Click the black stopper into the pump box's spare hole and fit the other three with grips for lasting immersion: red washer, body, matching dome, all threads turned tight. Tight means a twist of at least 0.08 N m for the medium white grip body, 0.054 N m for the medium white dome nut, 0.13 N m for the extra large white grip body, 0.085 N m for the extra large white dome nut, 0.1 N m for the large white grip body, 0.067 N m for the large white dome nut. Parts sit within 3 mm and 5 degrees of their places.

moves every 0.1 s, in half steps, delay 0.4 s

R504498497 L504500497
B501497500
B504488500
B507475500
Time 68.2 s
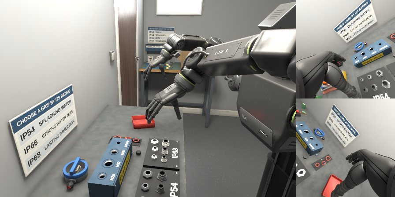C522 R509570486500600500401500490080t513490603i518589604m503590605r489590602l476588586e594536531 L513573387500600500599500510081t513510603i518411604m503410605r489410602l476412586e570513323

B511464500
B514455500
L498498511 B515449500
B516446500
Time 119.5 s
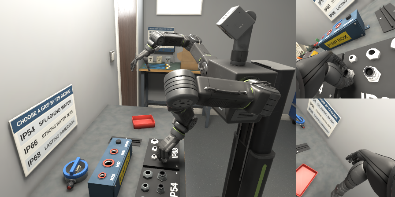C522 R489570534500600500401500490080t513490603i518589604m503590605r489590602l476588586e574536579 L519643425500600500590500544015t513480604i513441605m505464562r492466555l482467550e525548384

hold
Lt500496500
Lt500497500i500504500
Lt500496500
Lt500499500i500501500
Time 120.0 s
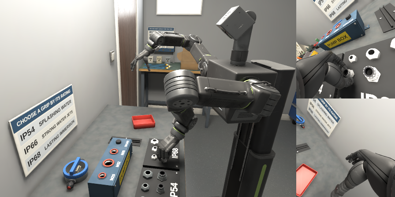C522 R489570534500600500401500490080t513490603i518589604m503590605r489590602l476588586e574536579 L519643425500600500590500544013t513478604i513442605m505464562r492466555l482467550e525548384

Lt500495499i500504499m500500499r500500499
Lt501491497i501509497m500500497r500500497l501500498
Lt501489496i502511496
L502498498i502510497m500500497
L502486498500498500500t501488497i502511497m500500497r500500498l501500498
L499472496500496500500r500500498
L490462490500492500500m500500497r500500498l500500498e512458498
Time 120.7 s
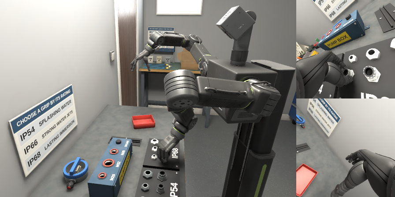C522 R489570534500600500401500490080t513490603i518589604m503590605r489590602l476588586e574536579 L519643425500600500590500544007t513474604i513446605m505464561r492466554l482467550e525548384

L476460482500488500500e516450489
L451454464500486500500m500500497r500500498l500500498e527446469
L427448448500484500500e537448448
L411446435500486500500e542454441
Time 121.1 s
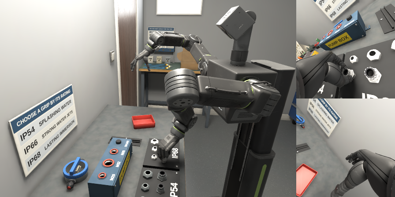C522 R489570534500600500401500490080t513490603i518589604m503590605r489590602l476588586e574536579 L519640425500600500589500545006t513473604i514446605m506463557r492466551l483467547e526545383

L404450430500486500500m500499498r500499498l500499499e539466446
L399454429500486500500e534474453
L399458429500484502500e527492456
L397460429500484502500e520514454
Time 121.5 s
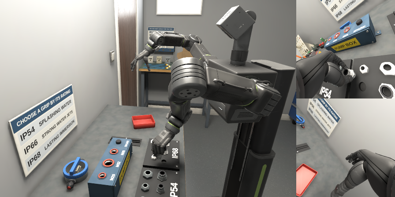C522 R489570534500600500401500490080t513490603i518589604m503590605r489590602l476588586e574536579 L509632419500600500585500553006t513473604i514446605m506463554r492467549l482467545e532535375

L397464427500486502500r499499499l500499499e512530457
L397468426500486502500e506538464
L399474425500486502500e498542476
L401482429498486502500
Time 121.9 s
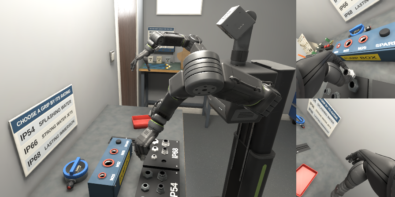C522 R489570534500600500401500490080t513490603i518589604m503590605r489590602l476588586e574536579 L493625408501600500581499559006t513473604i514446605m506462553r492466548l482466544e536532369

L411490435498486502500
L430500450498486502500
L451508464500484502500
L474512480500484502500
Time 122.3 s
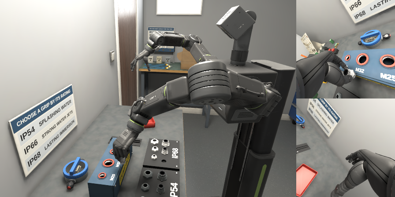C522 R489570534500600500401500490080t513490603i518589604m503590605r489590602l476588586e574536579 L475620395501600501575499566006t513473604i513446605m506462553r491465547l482465543e538538362

L488512490498486500500
L497510496
L502504500498496502500
L502500500500498502500
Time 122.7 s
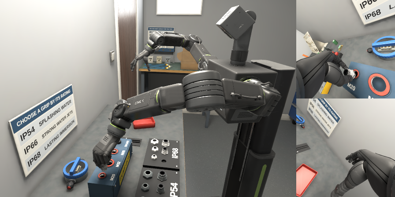C522 R489570534500600500401500490080t513490603i518589604m503590605r489590602l476588586e574536579 L461619386501600500569499572006t513473604i514446605m506462553r491465547l482465543e535543364

hold
hold
L504508499
L506516499
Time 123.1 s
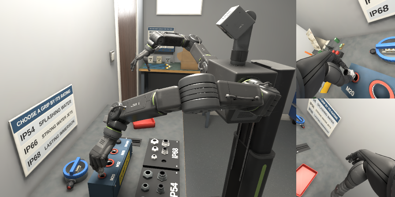C522 R489570534500600500401500490080t513490603i518589604m503590605r489590602l476588586e574536579 L459621385500600500564500577006t513473604i514446605m506462553r491465547l482465543e533545365

L506520499
L504518499
L504516499
L504512499500508500500
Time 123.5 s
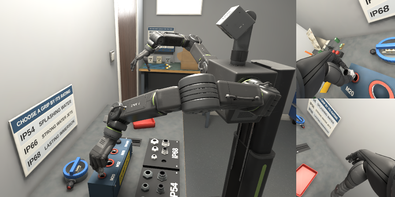C522 R489570534500600500401500490080t513490603i518589604m503590605r489590602l476588586e574536579 L459621385500600500564500577006t513473604i514446605m506462553r491465547l482465543e533545365

L504512499500546500500t503489496i501511497r500499500e522530455
L502510498502590498500e546544420
L501508496502622500500e559546410
L501508496502626500500
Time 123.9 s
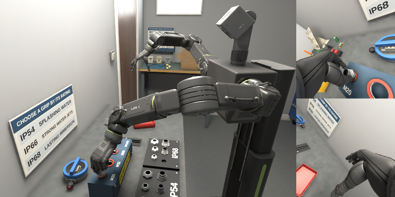C522 R490570534500600500401500490080t513490603i518589604m503590605r489590602l476588586e574536579 L459624385500600500564500577006t513473604i513446605m506462553r491465547l482465543e533547365

L502506498500592502500t499489497
hold
hold
hold
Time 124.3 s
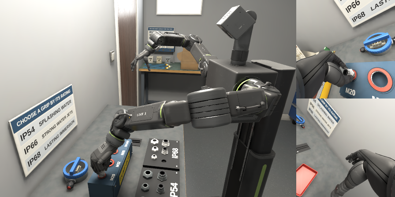C522 R490570534500600500401500490080t513490603i518589604m503590605r489590602l476588586e574536579 L460624385501600500590499544006t515473604i513446605m506462552r491464547l482465543e539552355

hold
L502502500500504500500t499491498i501508498
L502502500500506500500t500497499i501503499
L502502500500506500500t500501500i500499500
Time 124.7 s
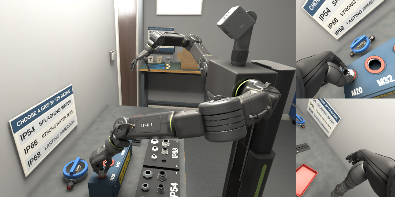C522 R490570534500600500401500490080t513490603i518589604m503590605r489590602l476588586e574536579 L460625385500600500600500505007t514474604i513447605m506462552r491464547l482465543e544554349

L504504501502506500500t500501500i500499500
L511508502t500502500i500498500
L519510505t500502500i500498500
L525508512t500506500i500495500m500500502r500501501l500500501
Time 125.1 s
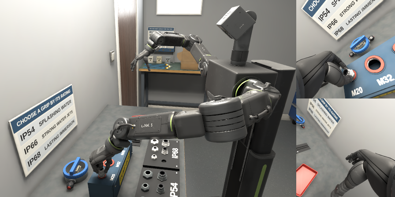C522 R490570534500600500401500490080t513490603i518589604m503590605r489590602l476588586e574536579 L460625385500600500600500503008t514474604i513446605m506462552r491464547l482465543e544554349

L526506518t499506500i500495500m500501505r500501504l500501503
L530506517m500502506r500501503
L532504510t499503500i501501500m500501506r500501506l501501504
L536504497i502504500m500500505l501501503
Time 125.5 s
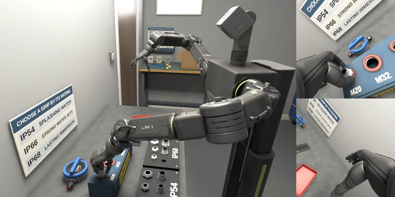C522 R489570534500600500401500490080t513490603i518589604m503590605r489590602l476588586e574536579 L461626385500600500600500501013t514477604i512440605m506462552r491464547l482465543e545554348

L533504482i501507499r500501504l501501503
L524504467500500498500i500511499r500500502e519496484
L512504455i498514499m500500501l500500502
L495504450i496517498l500500501
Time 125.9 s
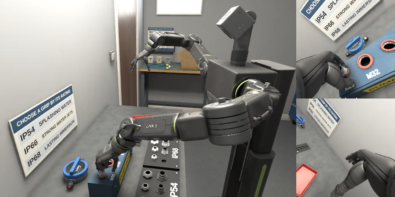C522 R489570534500600500401500490080t513490603i518589604m503590605r489590602l476588586e574536579 L465626388499600500600501500022t513482604i512430606m506464559r492466552l482467547e547554346

L479506451i493518498
L467506463i492511498
L458506483i494495501
L466506516i496489502
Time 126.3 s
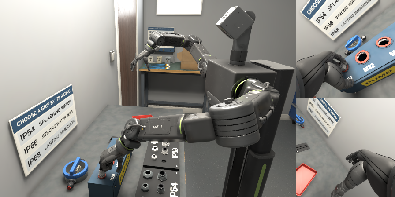C522 R490570535500600500401500490080t513490603i518589604m503590605r489590602l476588586e575536579 L468626386499600501600501498023t513483604i521430606m506464562r492466555l482467550e550554344

L484500535i498491502
L506494542i499490502
L519494537i500494501
L529498523
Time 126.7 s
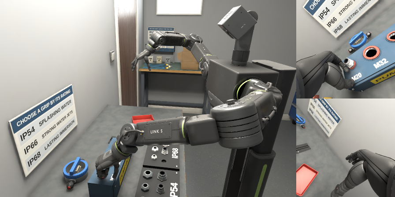C522 R490569533500600500401500490080t513490603i518589604m503590605r489590602l476588586e574535579 L464627380500600501600500500014t513483604i513449603m506464562r492466555l482467550e548555345

L532500510i501503500e509496492
L534500496i501506500e516492487
L533500482i500508499
L524502467i499510499
